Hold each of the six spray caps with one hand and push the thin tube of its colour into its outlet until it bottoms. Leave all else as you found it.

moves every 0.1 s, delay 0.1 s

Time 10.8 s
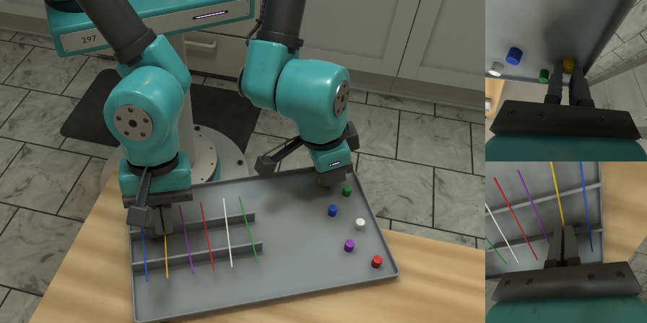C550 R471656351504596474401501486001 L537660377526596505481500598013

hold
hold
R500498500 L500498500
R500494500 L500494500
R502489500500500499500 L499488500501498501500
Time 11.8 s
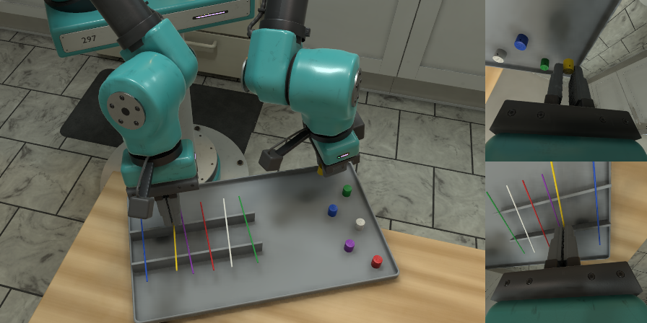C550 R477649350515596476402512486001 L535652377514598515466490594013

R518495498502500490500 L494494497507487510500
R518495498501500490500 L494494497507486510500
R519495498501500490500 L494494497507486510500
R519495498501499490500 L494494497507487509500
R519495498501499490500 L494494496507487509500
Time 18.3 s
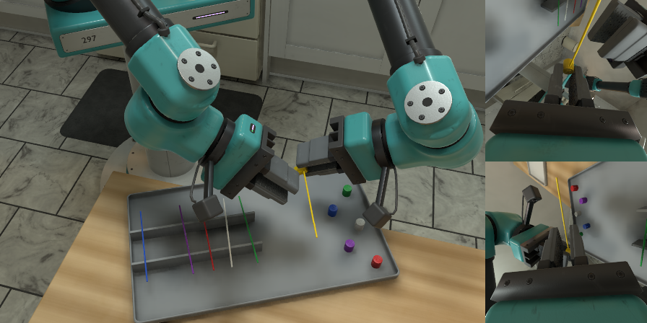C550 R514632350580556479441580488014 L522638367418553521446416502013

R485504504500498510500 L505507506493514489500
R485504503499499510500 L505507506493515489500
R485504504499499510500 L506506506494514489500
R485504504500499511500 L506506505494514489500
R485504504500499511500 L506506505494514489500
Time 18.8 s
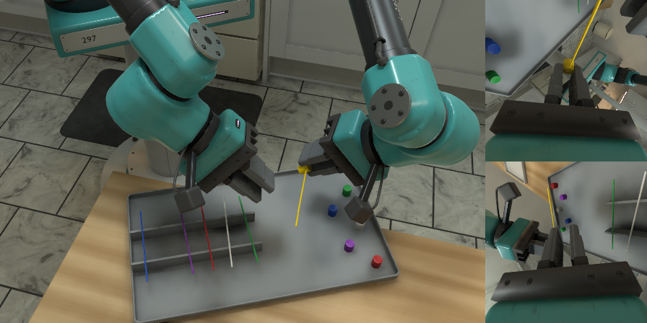C550 R505634352569570481427567485014 L525641370438571532434430528013

R484503504499498511500 L506507506494514489500
R484504504499499511500 L506506505494514489500
R484504504499499510500 L506506505493515488500
R484504504498499510500 L506506505493515488500
R484503504498499511500 L506506504494514489500
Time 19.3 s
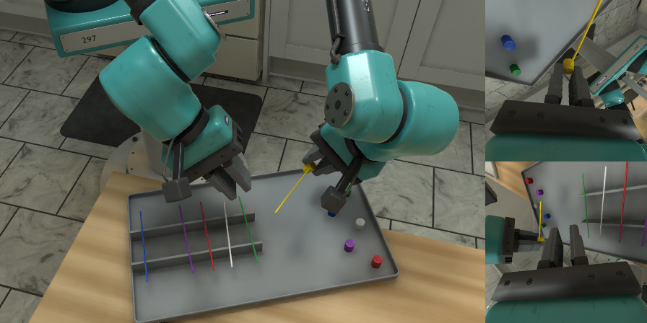C550 R497636354556581482417553483014 L528645373461585536432447551013

R485504505499499511500 L507506504494514489500
R484504504499499511500 L507506504494514489500
R484503504498499511500 L506505504493514489500
R484503504498499511500 L506506504494514489500
R485504504498499510500 L506506504494514489500
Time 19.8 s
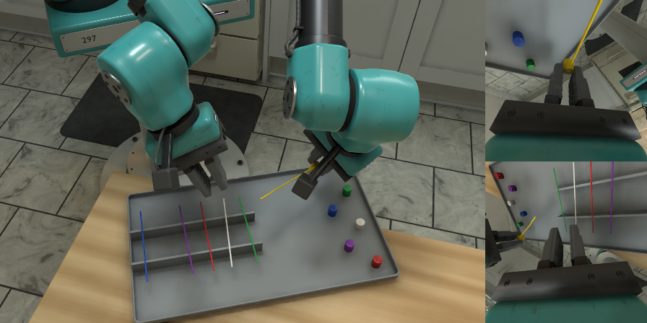C550 R489638357539590480409535480014 L531648375489594532440467573013

R484504504498500510500 L506507503494514489500
R484503505498500511500 L506506503493514489500
R485503505498499511500 L505506503493514489500
R485503505498499511500 L505506503494514489500
R485503504498499511500 L506507503494514489500
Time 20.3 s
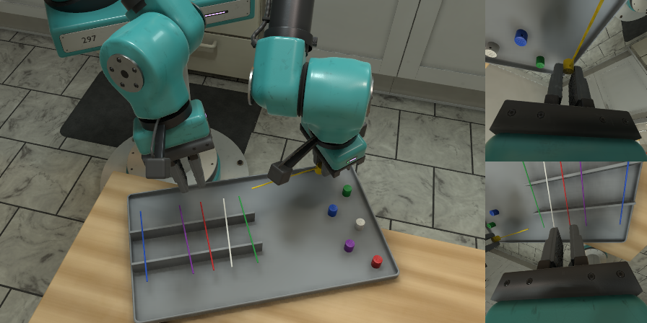C550 R480640359521595477404515478014 L535651377515597520458488590013

R486504504498500510500 L506509502494513490500
R489505504498500508500 L504511502495510492500
R493507502499500505500 L502516501497507495500
R497507501499500503500 L501515501
R499505500 L500511500499501499500
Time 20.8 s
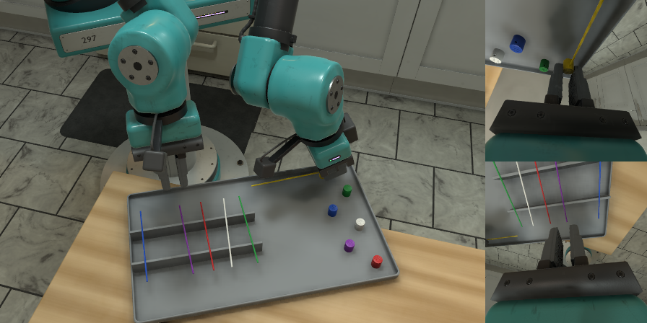C550 R475643361507596475403501477014 L537657377532594508474500597013

L500504500
R500501500 L500501500500500500500
hold
hold
hold
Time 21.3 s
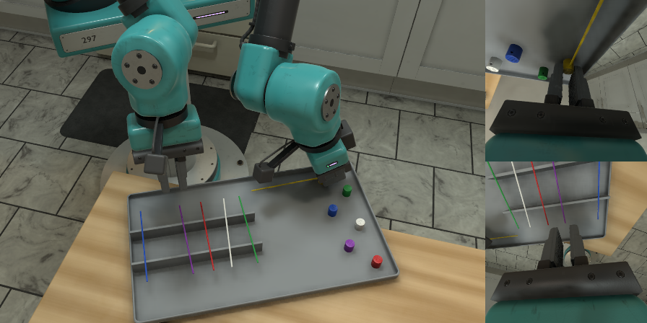C550 R475644361506596474403500477014 L537659377532594507475501597013

L500500500500500500510
L500500500500500500509
hold
hold
L500498500
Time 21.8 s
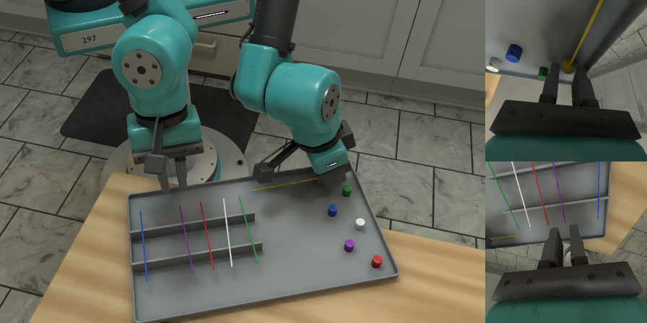C550 R475644361506596474403500477014 L537659377532594507475501597022

L500495500
R503500500 L502489499
R507502499 L506482496500501502500
R514504497 L513483491500503503500
R522505496 L520491486500504504500
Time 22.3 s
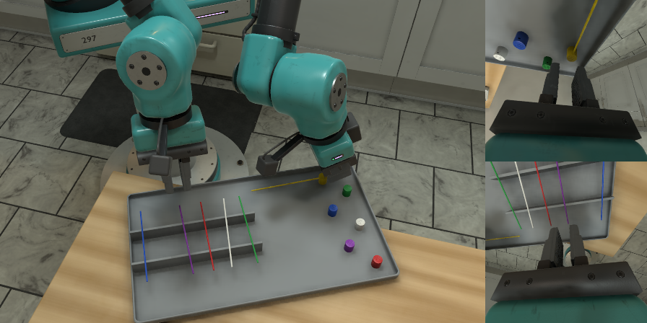C550 R478644360506596474403500477014 L539653375530595507477501597022

R523506496 L520500486499504505500
R516505497 L515505490
R509502498 L508506495499502501500
R504500499 L503504498
R501500500 L501501499500500500500
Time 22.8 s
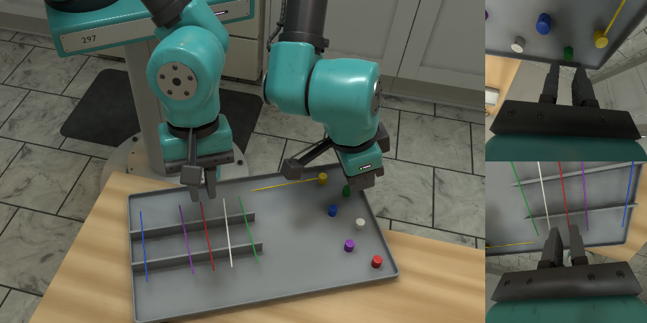C550 R485646359506596474403500477014 L546654371526596504481501598022

hold
hold
L499506500
L499512500
L500514500
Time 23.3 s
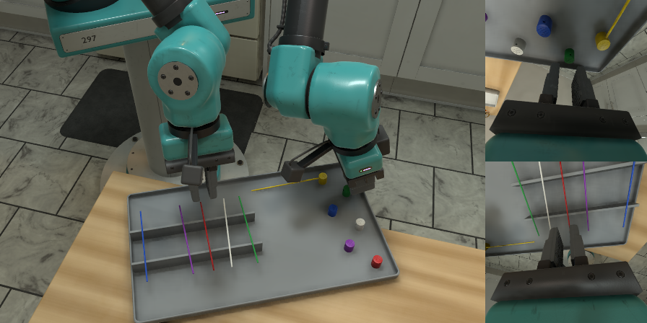C550 R485646359506596474403500477014 L546657371526596505481500598022

L500510500
L500506500
hold
hold
hold
L500500500500500500478
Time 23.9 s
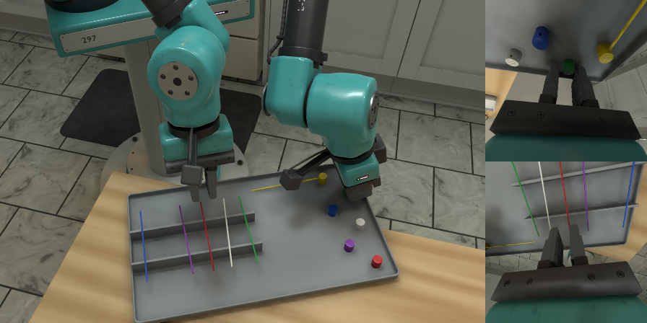C550 R485646359506596474403500477014 L546660371526596505481500598022

hold
hold
hold
L500498500
L500493500
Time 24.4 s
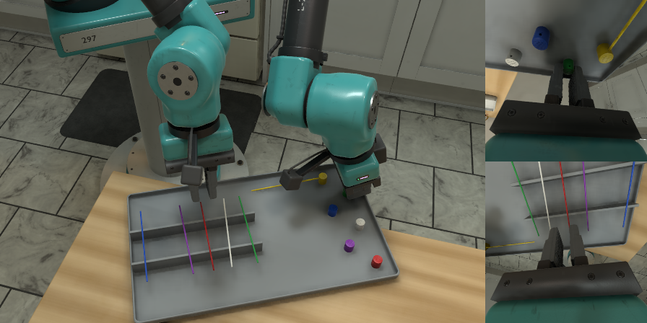C550 R485646359506596474403500477014 L546659371526596505481500598013

R503501500 L503486500
R509503499 L508479498
R519505497 L518477496
R531508494 L531479494
R533508494 L534486495
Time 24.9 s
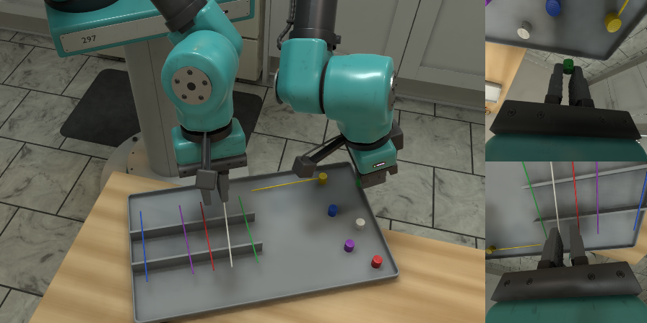C550 R493648358506596474403500477014 L554649369526596505481500598013

R526507496 L526493496
R515503497 L515496497
hold
hold
L500500500
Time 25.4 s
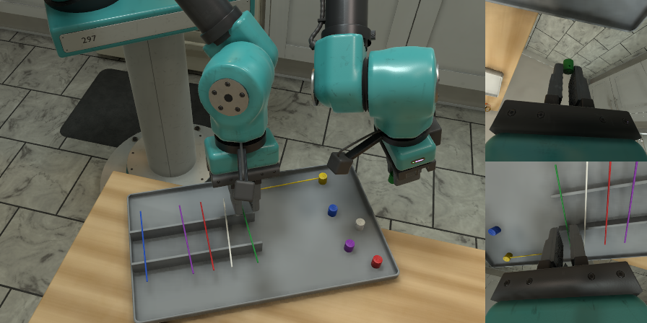C550 R501650356506596474403500477014 L562647368526596505481500598013

hold
R500504500
R499510500
R499514501
R500512501
R500508500
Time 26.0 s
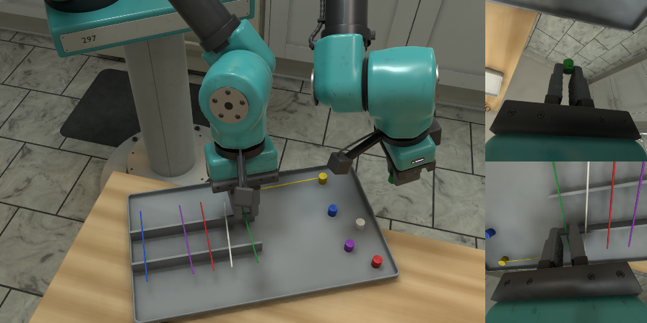C550 R501655357506596474403500477014 L562647368526596505481500598013

hold
hold
R500500500
hold
R500500500500500500486
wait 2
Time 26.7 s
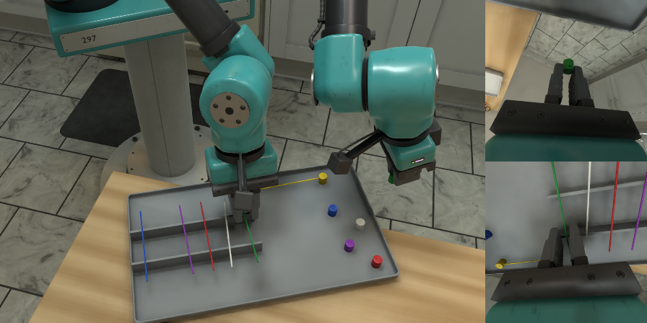C550 R501656356506596474403500477010 L562647368526596505481500598013

hold
hold
hold
R500498500
R500493500
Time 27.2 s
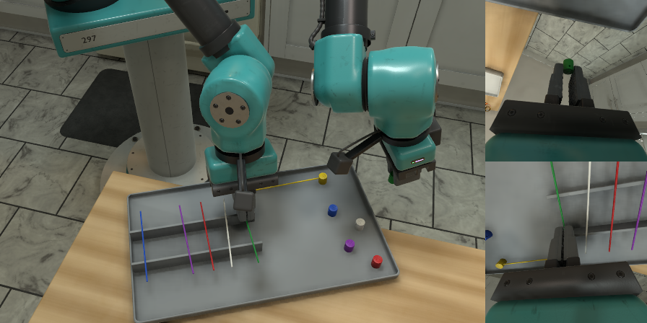C550 R501656356506596474403500477001 L562647368526596505481500598013

R501488500500500498500 L498499500501498502500
R503485499501500496500 L495498501502495504500
R505487498502501494500 L490498501503492506500
R508491497502501491500 L487498501505489508500
R509494496502500489500 L484498502507487510500
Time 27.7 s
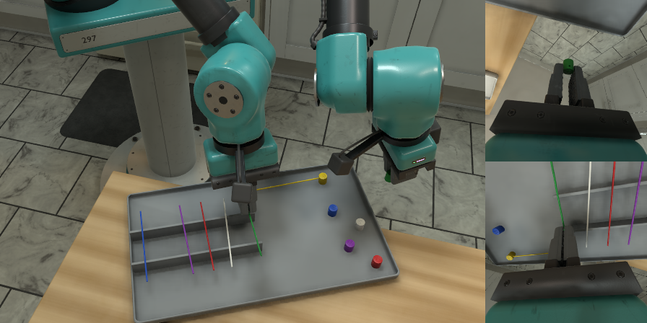C550 R503649356515596476403510478001 L558646368517598512470494595013

R509495496502500488500 L484498502507486511500
R509494496502500488500 L484498502507486510500
R509494496502501489500 L484498502507486510500
R508495497502501489500 L484497501507486510500
R509495497501500489500 L485497501507486511500
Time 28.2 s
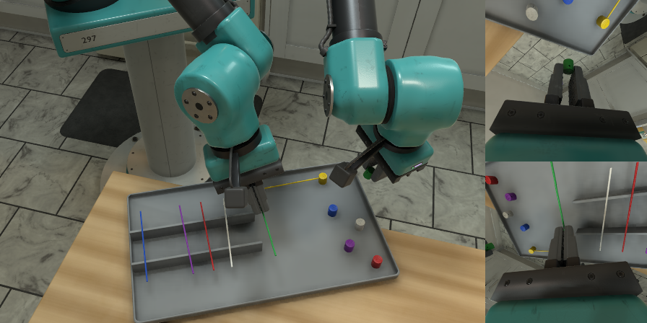C550 R507646354533592479407529479001 L550645370496597525451476584013

R509494496501500489500 L485497501507486511500
R509495497502501489500 L484497501506485510500
R508495497502501489500 L484496500506486510500
R508494497501500489500 L485496500507486510500
R508494497501501489500 L485497500507486511500
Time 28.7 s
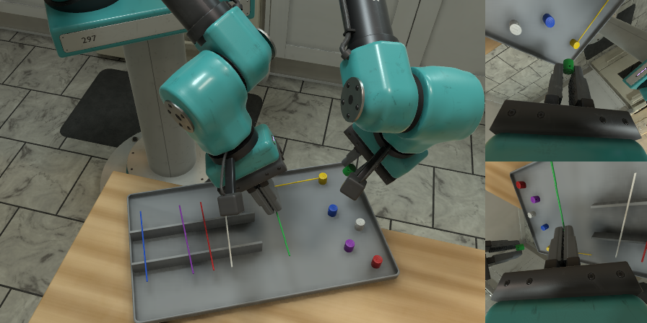C550 R512643352553582480415550481001 L541643370467589532436454562013

R508495497501501490500 L484497500507486511500
R508495497501501490500 L485497500507486510500
R508494497502500489500 L486496499506486510500
R508494497501500489500 L486496499506486511500
R508494496501501489500 L485496499507486511500
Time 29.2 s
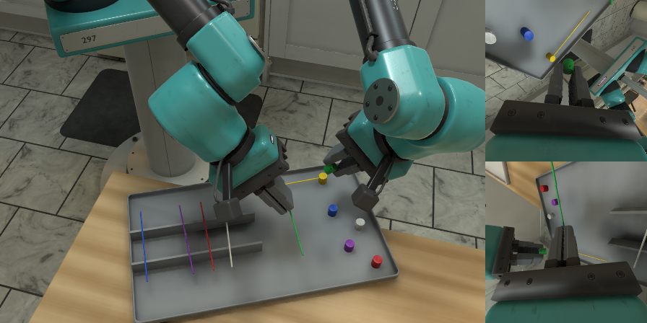C550 R516640350567572481426565483001 L533641370445578531434437540013

R507494497501501490500 L486495498507486510500
R507494497501501490500 L486495497507486510500
R508495498501501490500 L487496498506486511500
R507495497501501490500 L487496498506485511500
R507495498501501490500 L488496497506486510500
